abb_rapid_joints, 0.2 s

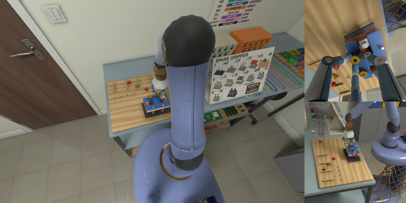R joints -9 18 -16 123 7 40 -136, 431 -31 111, 0 -1 -100, -57 82 -1, 20, tips 0 -18 146, 16 8 146, -15 9 146. Torso joints 518. Base. Head -15 57. Camera 7 133 729, 52 -14 -84, -27 -96 0
MoveAbsJ [-9.1,18.3,-15.6,122.6,7.2,39.8,-136.3], vmax, fine, tool0;
g_MoveTo 19.6;
Set_thumb [0.0,-18.4,146.2];
Set_index [15.6,8.3,146.3];
Set_middle [-14.9,8.9,145.6];
Set_torso [518.1];
Set_base [0.0,0.0,0.0];
Set_head [-15.4,57.2];

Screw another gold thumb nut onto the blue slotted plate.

MoveAbsJ [-12.1,18.6,-19.3,122.7,9.7,39.9,-117.3], vmax, fine, tool0;
g_MoveTo 4.3;
Set_thumb [0.0,-6.4,140.2];
Set_index [1.6,-0.7,138.3];
Set_middle [-2.9,0.9,138.6];
